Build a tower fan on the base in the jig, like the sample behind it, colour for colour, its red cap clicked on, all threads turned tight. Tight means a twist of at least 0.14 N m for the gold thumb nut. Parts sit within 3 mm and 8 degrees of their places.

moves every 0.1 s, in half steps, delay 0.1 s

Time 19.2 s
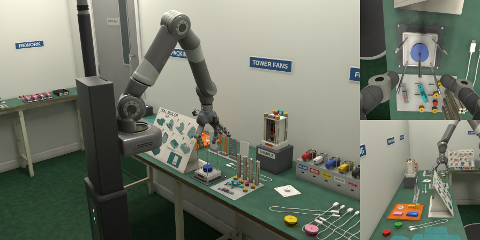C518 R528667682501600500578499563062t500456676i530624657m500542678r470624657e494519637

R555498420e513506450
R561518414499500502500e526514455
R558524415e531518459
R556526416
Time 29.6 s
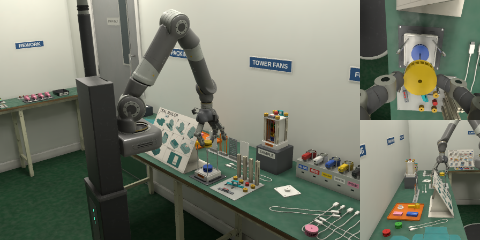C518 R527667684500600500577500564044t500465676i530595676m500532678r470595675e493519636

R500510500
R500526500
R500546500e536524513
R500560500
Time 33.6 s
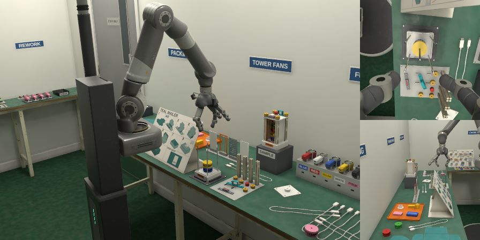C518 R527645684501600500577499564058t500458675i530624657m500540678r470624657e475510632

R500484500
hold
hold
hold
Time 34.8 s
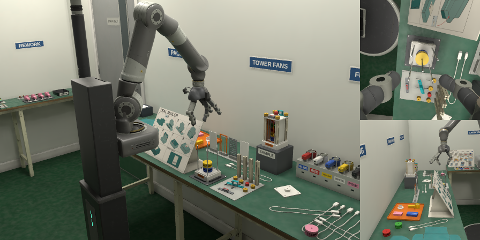C518 R518641690500600500572500570058t500458675i530624657m500540678r470624657e466509633

B478499563
B476498569
B475498574
B474498575
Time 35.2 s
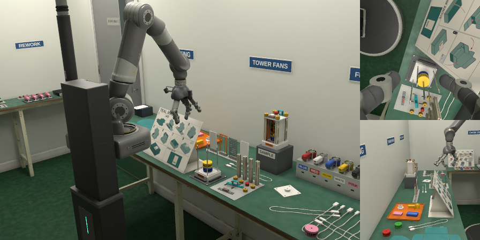C518 R492640701500600500555500584058t500458675i530624657m500540678r470624657e455509634

B473498577
B472498578
R499500499 B473498578
B474498576
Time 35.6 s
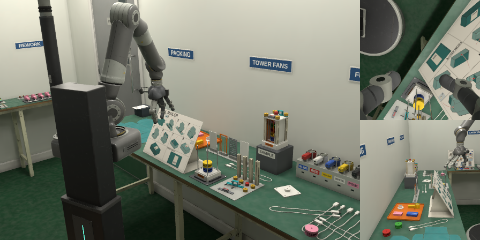C518 R461640706500600500534500594058t500458675i530624657m500540678r470624657e441509632

B475498572
B476498567
B478498562
B480499556
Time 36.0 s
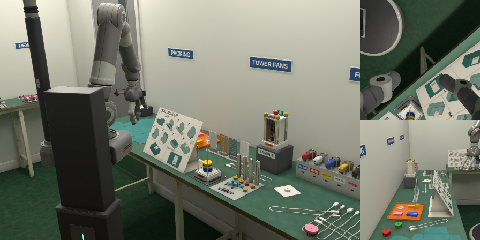C518 R432640704500600500511500599058t500458675i530624657m500540678r470624657e428509628

R503500501 B483499548
B486499541
B489499532
B493499523
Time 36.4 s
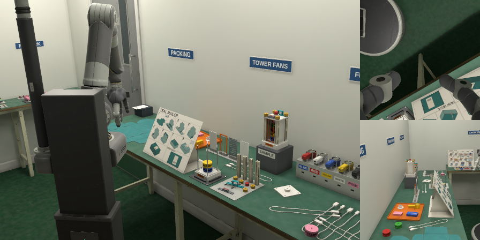C518 R414640700500600500497500600058t500458675i530624657m500540678r470624657e421509623

R503500501 B496499513
B499499506
B503499507
B507499515
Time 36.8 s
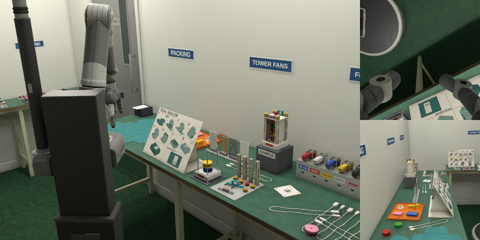C518 R407640697500600500491500600058t500458675i530624657m500540678r470624657e419509621

B511500525
B514500534
B518500542
R498500501 B521500550
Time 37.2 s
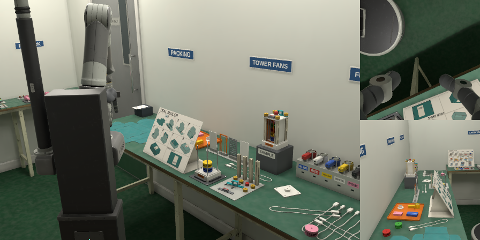C518 R400640701500600500485500599058t500458675i530624657m500540678r470624657e417509627

B525501558
B527501565
B530502570
B532502575
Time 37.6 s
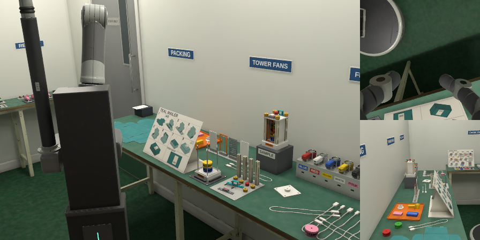C518 R384640709500600500472500596058t500458675i530624657m500540678r470624657e409509638

R498500500 B534503579
B535503582
R498500498 B536503583
Re508502503 B536503583
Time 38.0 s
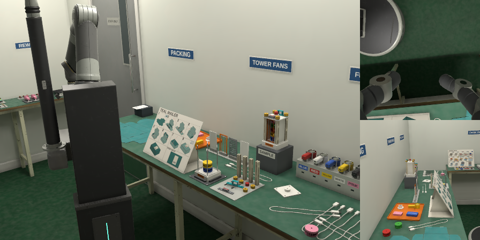C518 R352640716500600500449500586058t500458675i530624657m500540678r470624657e396509653

B537504584
B537504583
B536504579
B534503575
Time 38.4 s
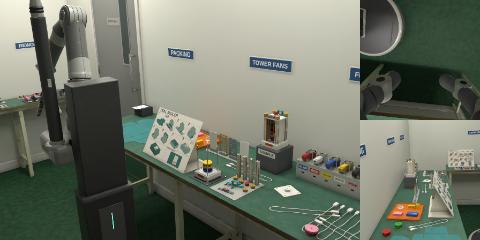C518 R323640714500600500431500572058t500458675i530624657m500540678r470624657e378509665

B533503571
B531503568
R500500500 B529503563
B526502556
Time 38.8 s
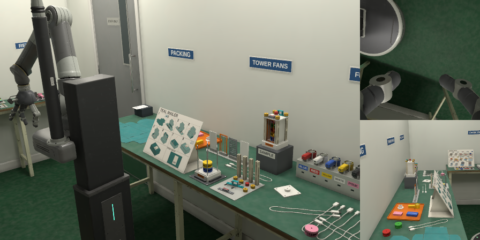C518 R294640707500600500416500555058t500458675i530624657m500540678r470624657e359509671

B523502548
R502500501 B520502542
B517502535
B513501527
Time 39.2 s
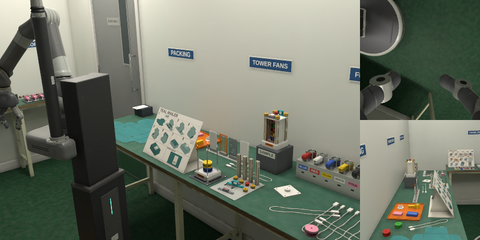C518 R272640696500600500407500538058t500458675i530624657m500540678r470624657e345509673

R501498501 B509501520
B505501513
R501500501
B501501498
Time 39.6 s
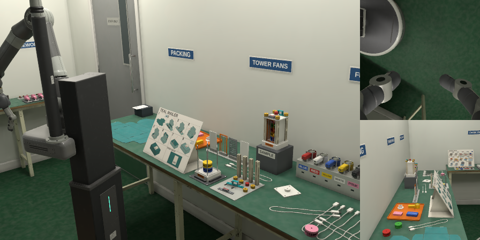C518 R265640692500600500405500532058t500458675i530624657m500540678r470624657e340509673

B503501493
B504501487
R500500500 B506501480
B508501474
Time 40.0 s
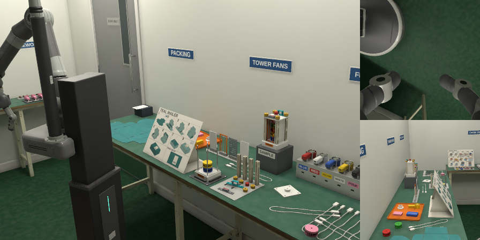C518 R265640695500600500406500534058t500458675i530624657m500540678r470624657e339509675

R501500501 B509501469
B510501463
B512501458
B514501453
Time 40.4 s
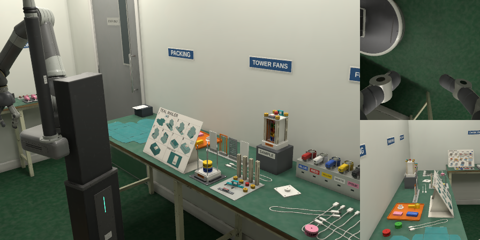C518 R267640705500600500409500542058t500458675i530624657m500540678r470624657e339509679

R499500502 B515500448
R500500503 B516500442
B517500437
B519500433
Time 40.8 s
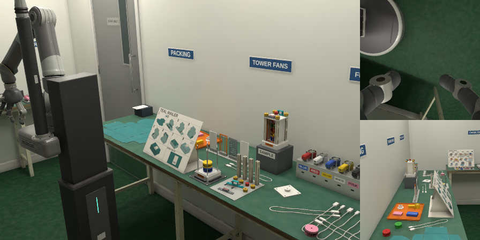C518 R271640723500600500416500554058t500458675i530624657m500540678r470624657e339509687

B520499428
B521499423
B522499420
B523499417
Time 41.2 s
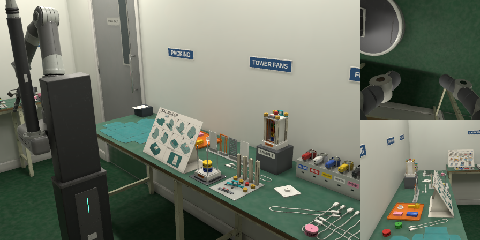C518 R281640745500600500428500569058t500458675i530624657m500540678r470624657e341509697

B524498414
B525498412
B526498410
R502500500 B526497409
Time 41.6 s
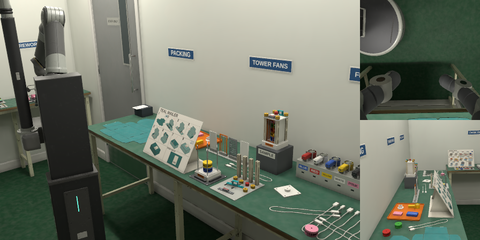C518 R296640766500600500443500582058t500458675i530624657m500540678r470624657e345509708

B526497407
B526497408
B526497409
B527497409
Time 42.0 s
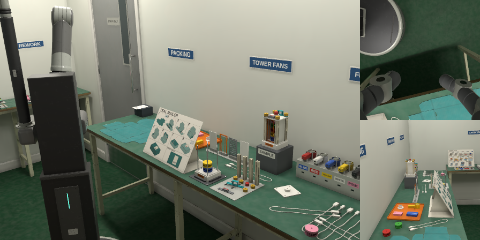C518 R325640790500600500469500595058t500458675i530624657m500540678r470624657e354509719

B527497410
B527497411
B526497413
B525497415
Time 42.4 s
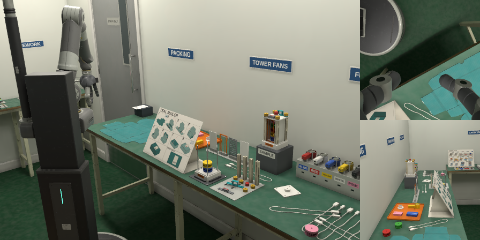C518 R356640804500600500496500600058t500458675i530624657m500540678r470624657e365509728

B525497417
B525497420
B524497423
B523497426
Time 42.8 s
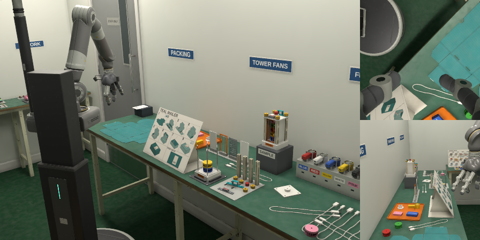C518 R388640809500600500521500598058t500458675i530624657m500540678r470624657e377509733

B522497429
B522497432
B521497437
B519498441
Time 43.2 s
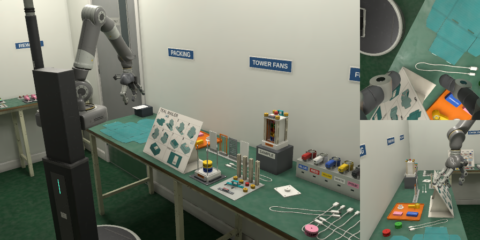C518 R414640807500600500541500591058t500458675i530624657m500540678r470624657e389509735

B518498444
R497498500 B517498446
B515498449
B514498454
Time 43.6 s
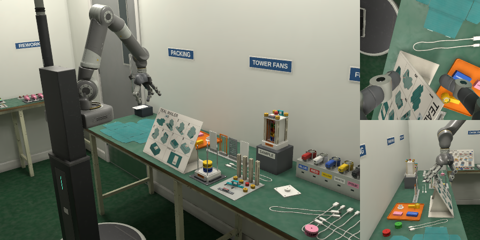C518 R439640800500600500559500581058t500458675i530624657m500540678r470624657e399509734

B513498459
B511498464
B509498468
B508498472
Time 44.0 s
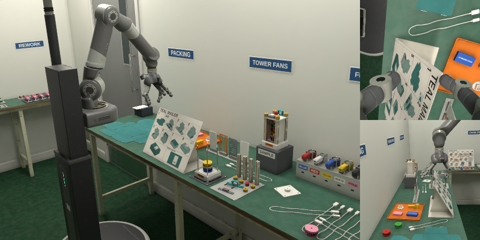C518 R455640793500600500569500572058t500458675i530624657m500540678r470624657e406509733

B507498477
B505498483
R497500501 B503498488
B502498492
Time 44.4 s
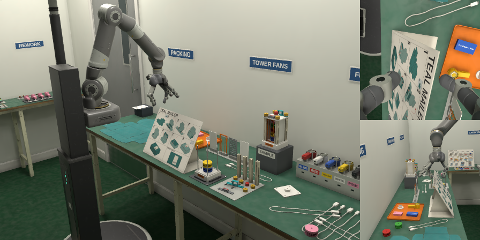C518 R462640788500600500574500567058t500458675i530624657m500540678r470624657e410509732

hold
hold
hold
B500500500 E499500
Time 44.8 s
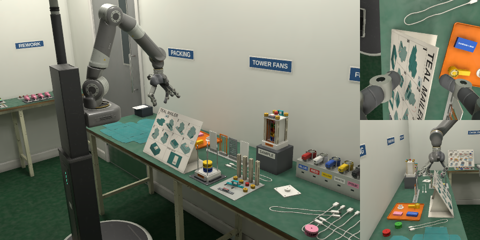C518 R463640788500600500575500567058t500458675i530624657m500540678r470624657e410509732

E485495
E458486
E425475
E399466
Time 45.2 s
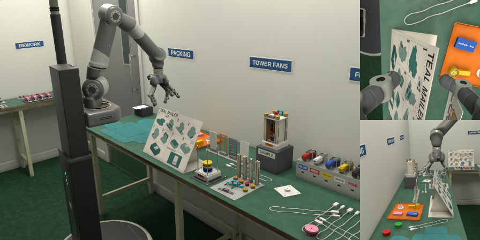C518 R463640788500600500575500567058t500458675i530624657m500540678r470624657e410509732

E391463
E403467
E434478
hold
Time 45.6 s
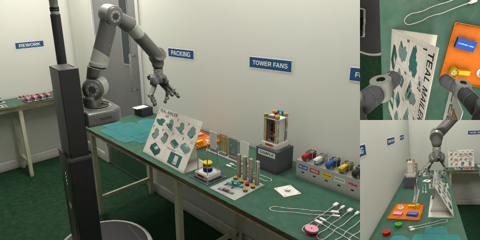C518 R463640788500600500575500567058t500458675i530624657m500540678r470624657e410509732

hold
hold
hold
hold
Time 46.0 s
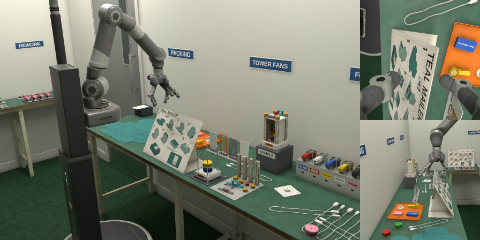C518 R463640788500600500575500567058t500458675i530624657m500540678r470624657e410509732

hold
R501478502500496500500t500498500m500502500
R500458508498490499500t500497500
R505452532496478495500m500502500
R513462557494468494500
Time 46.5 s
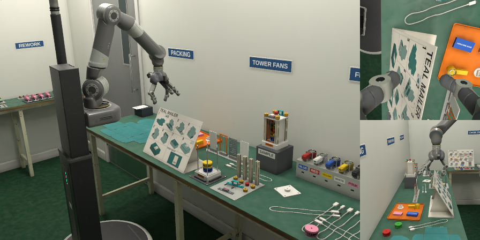C518 R463636788501600499572500569060t500457675i530624657m500541678r470624657e407508732

R519492576494464494500
R519522584494464494500
R518544588496468493500
R519554590498470492500
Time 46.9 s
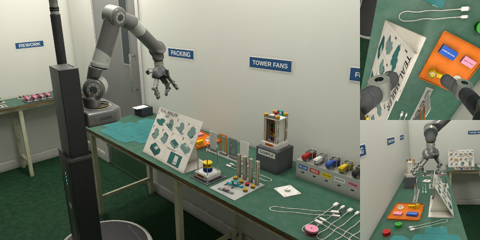C518 R467633803506600496552501586062t500456675i530624657m500542678r470625657e416512737

R519558590498472494500
R521560590500474494500
R521562590500474492500
R518560588500474492500
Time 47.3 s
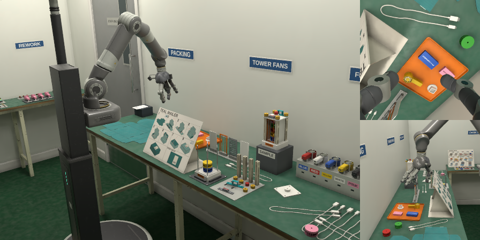C518 R471646823511599495532501595063t500456675i530624657m500542678r470625657e433523750

R518560588502474491500
R520560588502472491500
R520560588502472491500e530566564
R520562588502474493500
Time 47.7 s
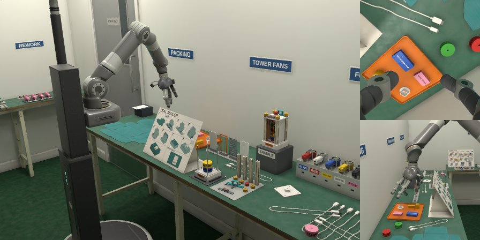C518 R476659843517598497512501599063t500456675i530624657m500542678r470625657e442536766

R520562588502474493500
R520560588504472493500
R518560588503472491500
R520562586503472491500
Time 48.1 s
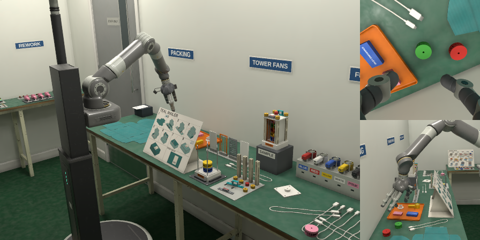C518 R480672863522598501492501600063t500456675i530624657m500542678r470625657e446553780

R519566582503468491500
R520570573505466490500
R517572562506472492500
R513570550505480494500
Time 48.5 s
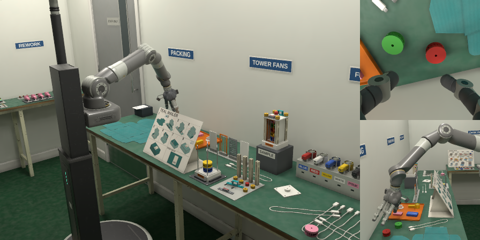C518 R484687881527596508469501595063t500456675i530624657m500542678r470624657e446570793

R507556531503488497500
R506536513503492497500
R502516501
hold
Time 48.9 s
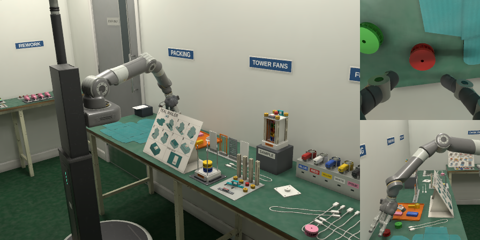C518 R486699889528595512459501591063t500456675i530624657m500542678r470624657e445583798

hold
R499508504
R498518507e503522503
R497530505
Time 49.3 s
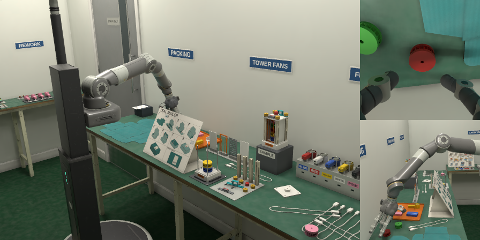C518 R486700889528595513458500591063t500456675i530624657m500542678r470624657e445584798

R500534500
R498536501
R500534500
R502526499
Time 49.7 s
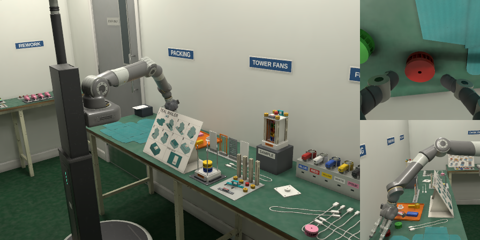C518 R486707890528595513458500591063t500456675i530624657m500542678r470624657e445590800

R501518498
R500508500
hold
hold
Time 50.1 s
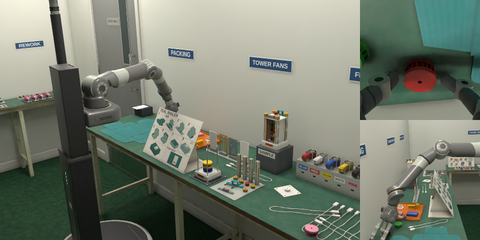C518 R486712890528595513458500591063t500456675i530624657m500542678r470624657e445593800

hold
Rt500505500m500495500
hold
Rm500495500
Rt500504500m500495500
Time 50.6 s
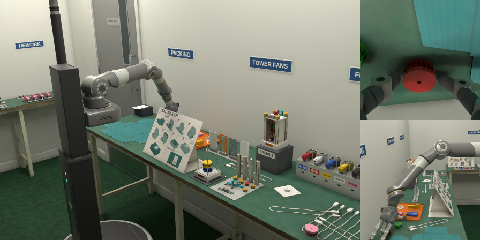C518 R486712890528595513458500591056t500459676i530624657m500538678r470624657e445593800

Rt500504500m500495500
Rt500504500m500495500
Rt500504500m500495500
Rt500499500m500499500
Rt500503499i500499501m500494498r500498502
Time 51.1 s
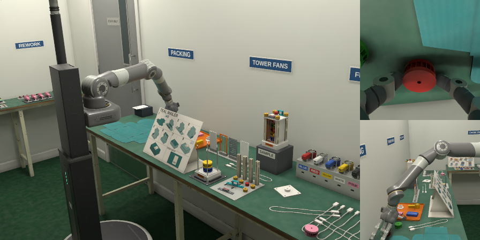C518 R486712890528595513458500591047t500463676i530624657m500533678r470624657e445593800

Rt500507499i500495504m500488497r500493506
Rt500511498i500492507m500484496r500493506
Ri500492506r500492506
Rt500511498i500492506m500484496r500492506
Ri500492506r500492506
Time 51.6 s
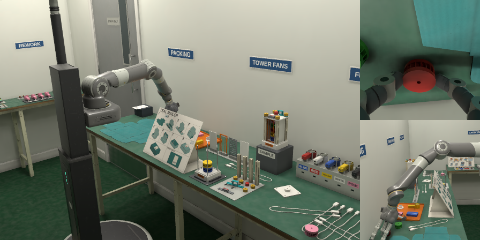C518 R486712890528595513458500591044t500464676i530619662m500531678r470619662e445593800

Ri500492505r500492505
Ri500492505r500492505
Ri500493504r500492505
R500490500i500492504r500492505
